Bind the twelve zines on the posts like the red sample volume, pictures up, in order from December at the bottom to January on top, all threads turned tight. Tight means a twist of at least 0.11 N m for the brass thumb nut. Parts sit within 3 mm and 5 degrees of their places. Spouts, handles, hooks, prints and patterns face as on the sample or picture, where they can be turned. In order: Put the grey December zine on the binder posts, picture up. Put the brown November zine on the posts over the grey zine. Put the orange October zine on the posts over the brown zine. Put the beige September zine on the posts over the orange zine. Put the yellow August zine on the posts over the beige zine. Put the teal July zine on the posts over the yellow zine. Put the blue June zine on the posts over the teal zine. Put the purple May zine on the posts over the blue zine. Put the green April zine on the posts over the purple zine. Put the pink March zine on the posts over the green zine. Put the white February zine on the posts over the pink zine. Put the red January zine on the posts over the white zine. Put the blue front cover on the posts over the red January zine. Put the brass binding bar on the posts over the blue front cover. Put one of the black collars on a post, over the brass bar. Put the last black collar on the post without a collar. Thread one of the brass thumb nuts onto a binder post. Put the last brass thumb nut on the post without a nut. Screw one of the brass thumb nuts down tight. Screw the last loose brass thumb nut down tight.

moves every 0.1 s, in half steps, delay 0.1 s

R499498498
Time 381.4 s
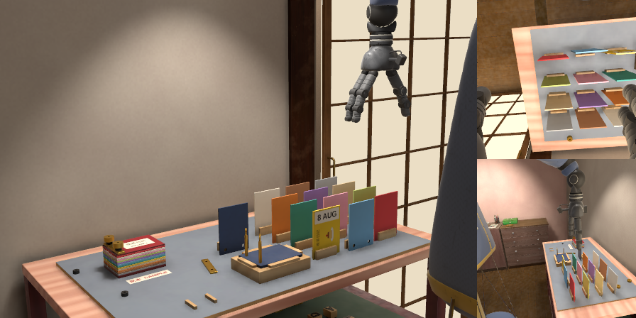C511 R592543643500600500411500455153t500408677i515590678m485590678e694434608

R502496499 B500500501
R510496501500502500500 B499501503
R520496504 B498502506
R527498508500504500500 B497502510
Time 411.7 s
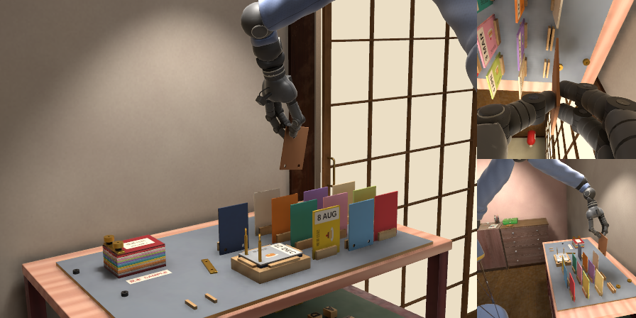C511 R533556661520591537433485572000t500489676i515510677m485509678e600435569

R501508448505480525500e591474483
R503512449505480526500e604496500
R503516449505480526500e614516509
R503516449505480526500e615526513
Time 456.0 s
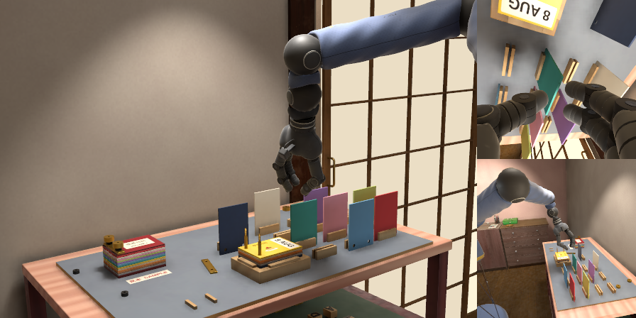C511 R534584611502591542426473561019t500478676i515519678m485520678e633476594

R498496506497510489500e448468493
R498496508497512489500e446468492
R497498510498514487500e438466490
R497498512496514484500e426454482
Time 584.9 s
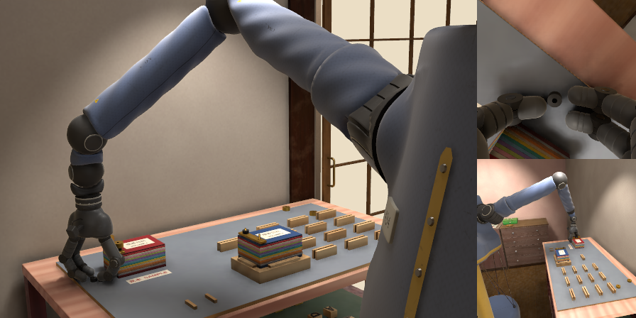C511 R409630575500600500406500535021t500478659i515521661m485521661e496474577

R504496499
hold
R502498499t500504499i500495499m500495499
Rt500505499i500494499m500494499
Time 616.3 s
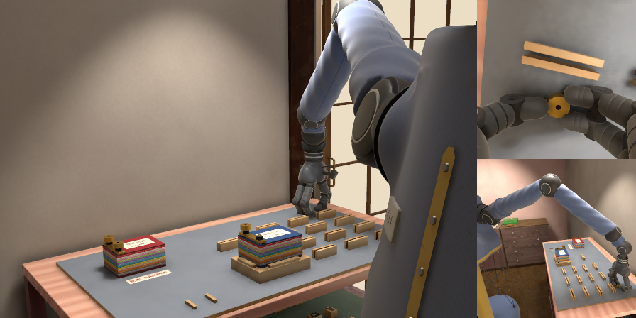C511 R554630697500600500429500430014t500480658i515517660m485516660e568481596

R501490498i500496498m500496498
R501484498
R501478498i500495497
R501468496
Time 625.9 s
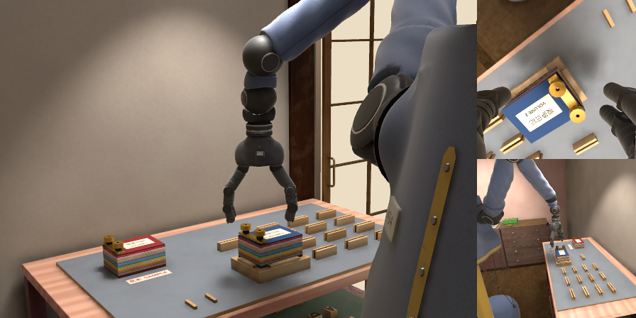C511 R508590574500600500400500507140t500417679i515580680m485580680e597438566

Rt500494498i500508498
Rm500505499
Rt500502500i500498499m500498499
R501496498500494500500t500513500i500489500m500488500e508522515
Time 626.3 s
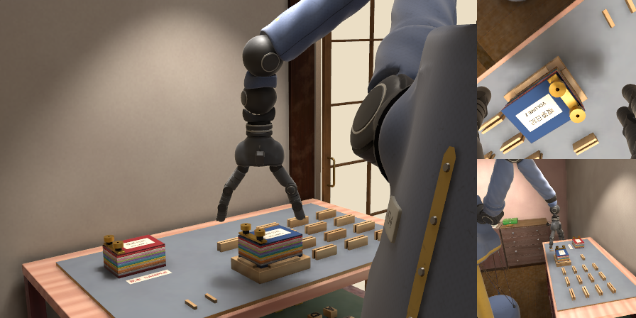C511 R508590574500600500400500507153t500408676i515590678m485590678e597438566

R501496498500484500500i500488500e520540525
R501496498500472500500t500511500i500489500m500489500
R501496498500462500500t500507500i500489500m500489500e501514511
R499496496502452501500t500506500i500489500m500489500
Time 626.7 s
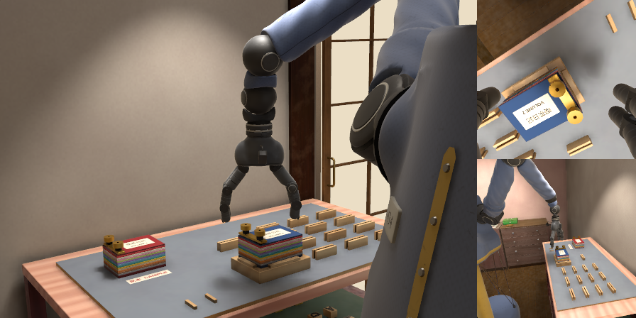C511 R508590574500600500400500493131t500422677i515576678m485576678e600443568

R499498496502444501500t500506500i500489500m500489500
R499498496500438500500t500506500i500489500m500489500
R499498498500438500500t500507500i500489500m500489500
R501498498500438500500t500508500i500489500m500488500
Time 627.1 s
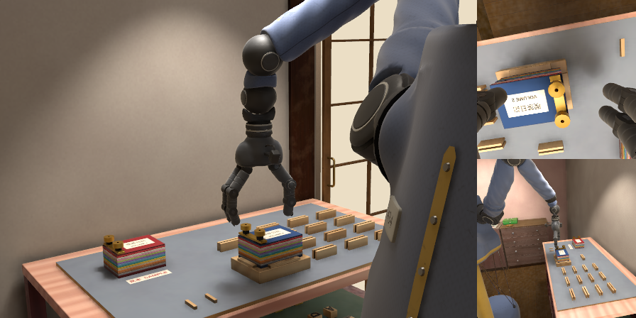C511 R508590573500600500412500453110t500430677i515562678m485562678e599442568

R501498498500438500500t500509500i500489500m500488500
R501498498502438501500t500509500i500489500m500488500
R501500498502438501500t500509500i500488500m500488500
R501500496500438500500t500509500i500488500m500488500
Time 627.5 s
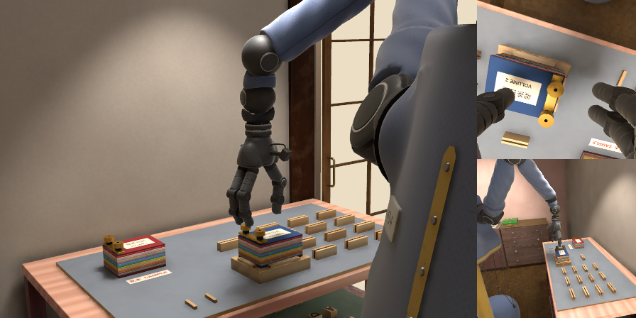C511 R508590573500600500442500419086t500440677i515549678m485548678e598440567

R501498498500438500500t500509500i500488500m500488500
R501498498500438500500t500509500i500488500m500488500e512526516
R501498498502438501500t500511500i500487500m500488500e518538522
R501500498502438501500t500512500i500488500m500489500
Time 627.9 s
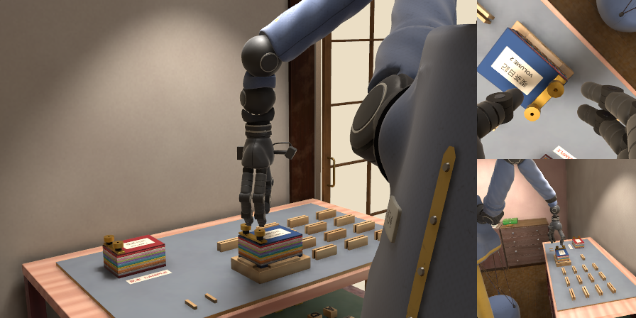C511 R508590573500600500483500401062t500451677i515535678m485534678e600444569

R501498498500438500500t500512500i500494500m500494500
R499498496500438500500t500513500i500495500m500496500
R501498496500438500500t500513500
R501500498502438501500t500502499i500497499m500497499
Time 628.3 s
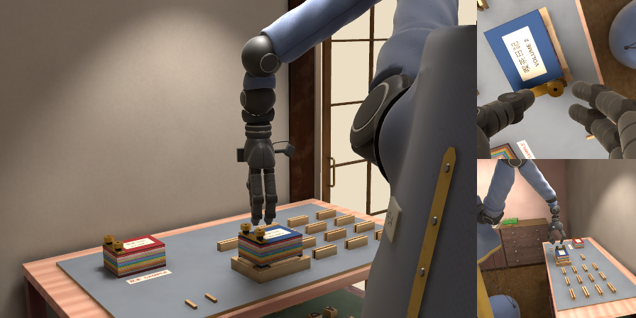C511 R508591573500600500528500404038t500466677i515526678m485526678e599443569

R501500498502438501500t500504499i500495499m500495499
R501498498500436500500i500499500m500499500
R501498498500436500500t500507499i500498499m500498499
R501498498500438500500t500509498i500496499m500497499
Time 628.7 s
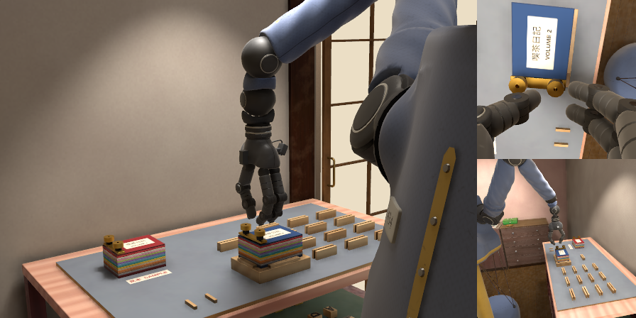C511 R508591573500600500568500427029t500471676i515523678m485523678e598441568

R501498498500438500500t500509498m500495499
R501498498500438500500t500499501i500503501m500503501
R501500498502438501500
R501500498501438502500
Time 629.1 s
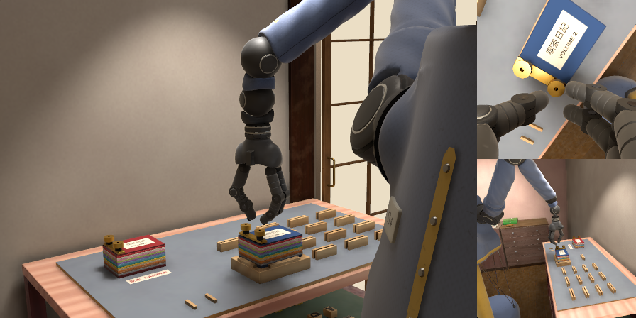C511 R508591573500600500593500465022t500477675i515521677m485521677e597440567

R501498498499438502500
R501498496500438500500
R501498496500438500500
R501498498500438500500
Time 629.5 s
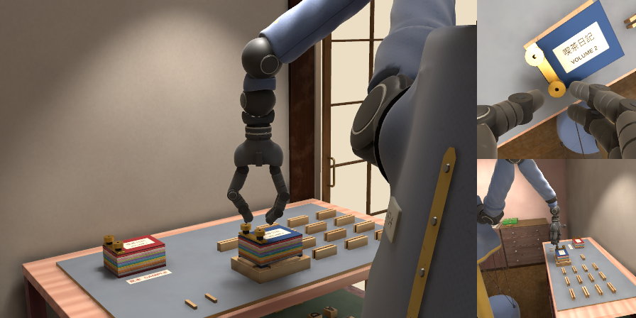C511 R508592573500600500600500509028t500474677i515524678m485524678e596439567

R501498498500438500500e513528520
R501500498502436501500e519540527
R501500498502436501500
R501498498500440500500
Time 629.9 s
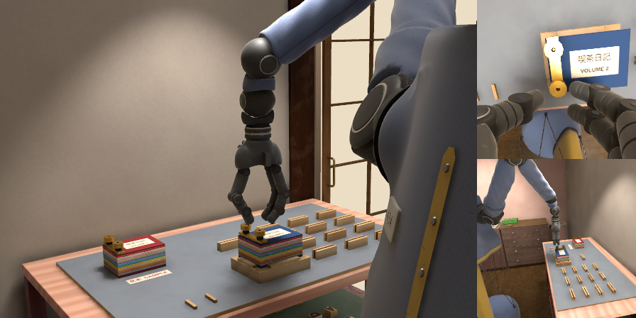C511 R508592573500600500585500553028t500474677i515524678m485524678e598443569

R499498496500442500500
R501500496500446500500
R501500498500450500500
R500498500500454500500
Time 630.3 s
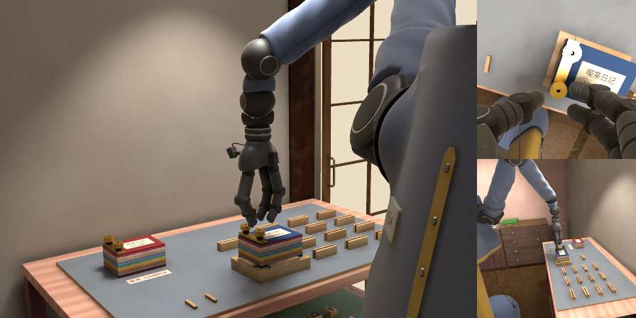C511 R508592573500600500557500582028t500474677i515524678m485524678e597441568

R501498498500454500500
R501500496500454500500
R501500498500456500500
R501504498502468501500
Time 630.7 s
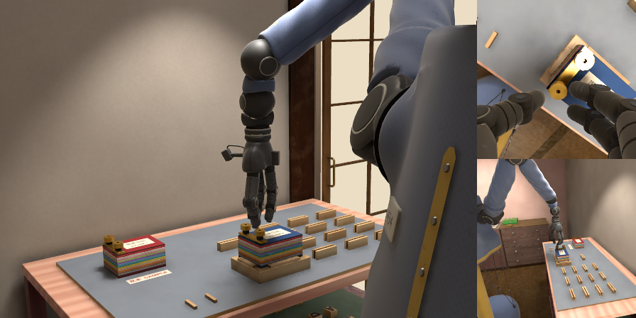C511 R508593573500600500526500597028t500474677i515524678m485524678e596440568

R501508498502484501500
R501508498500494500500
hold
hold
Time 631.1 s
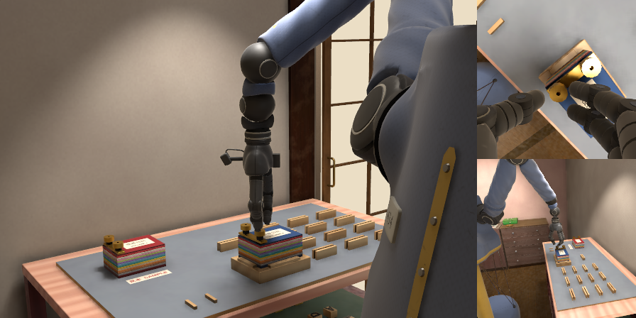C511 R508594573500600500514500599028t500474677i515524678m485524678e595441569

hold
R501504496
R503512497
R501516498
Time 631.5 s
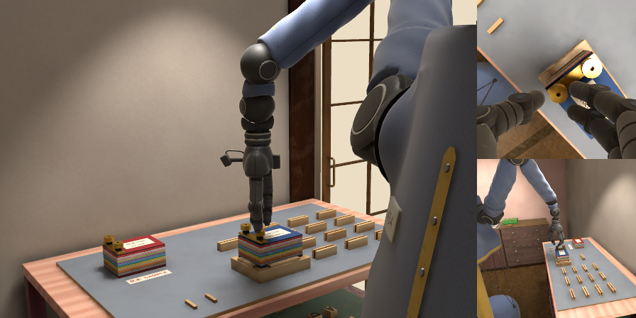C511 R508596573500600500514500599028t500474677i515524678m485524678e594442570

R501516498t500504500i500496500m500496500
R501512498t500505500i500495500m500495500
R501508498t500505500i500495500m500495500
R501504498t500505500i500495500m500495500
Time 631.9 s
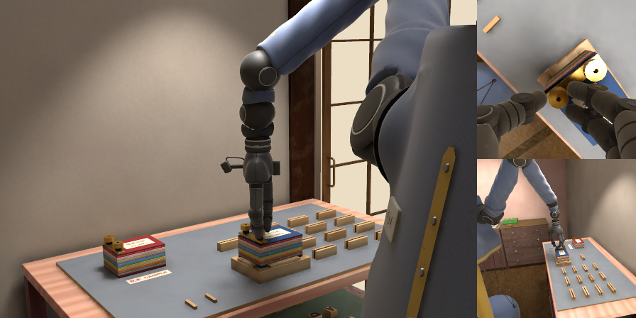C511 R508599573500600500514500599020t500478677i515520678m485520678e593443571

R501500498500506500500t500503499i500497499m500498499
R501498498500540500500t500507497i500495498m500495498
R499498498500576500500t500508497i500494498m500495498
R498498499500594500500t500508497m500495498
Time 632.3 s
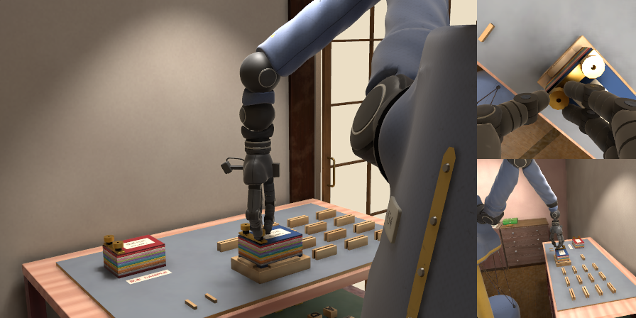C511 R508600573500600500541500591014t500481676i515518678m485518677e593445572

R500496500500598500500t500509497i500493498m500494498
R500496500500598500500
R500496500500598500500t500509497m500493498
R500496500500598500500e509520511
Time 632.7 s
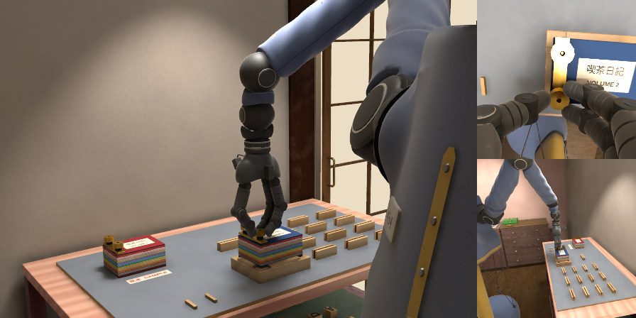C511 R507600573500600500591500542013t500481676i515517678m485517677e595447573

R500496500500600500500
R502496501500600500500t500508497i500494498m500495498
R502496501500598500500t500507497
R502496501500598500500i500495499m500496499
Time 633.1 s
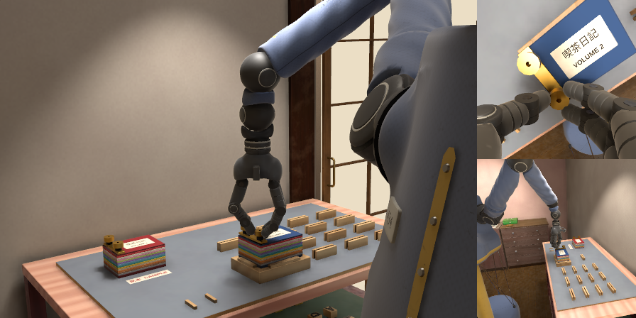C511 R507600574499600500593501464014t500481676i515517678m485517677e597450575

R502496499501598498500t500507498
R502498499501598498500t500506498i500495498
R502498499500598500500
R502496499500598500500t500506498i500496498m500496499
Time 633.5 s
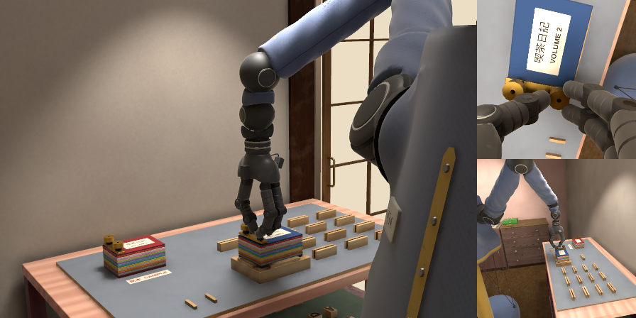C511 R508600574500600500554500416014t500481676i515517678m485518677e598452576

R502496499498598499500t500505498e509520511
R502498499498598499500
R502498499500598500500m500497499
R501496496500598500500
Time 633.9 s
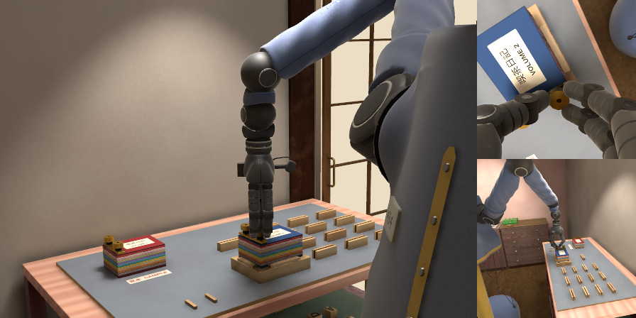C511 R508600574500600500486500401014t500481676i515517678m485518678e601454577

R501496496500598500500m500496499
R501498496500598500500
R503498497500600500500
R501496496500600500500
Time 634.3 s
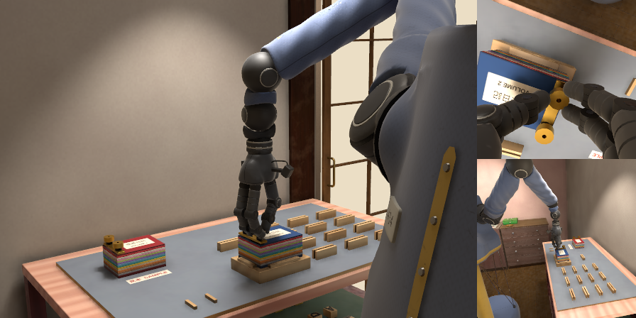C511 R508600574499600500424500435014t500481676i515517678m485517678e602456577

R501496496498598499500e503518509
R501498496498598499500
R501498496500598500500
R499496496500598500500
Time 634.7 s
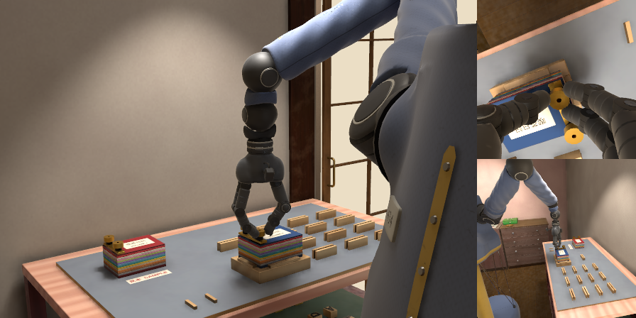C511 R509600574500600500400500500014t500481676i515517678m485517678e603459579

R499496496500598500500
R499498498498598499500t500503499i500498499m500498499
R499498498498598499500t500501500i500499500m500499500e502518509
R499496498500586500500t500499500i500502500m500502500
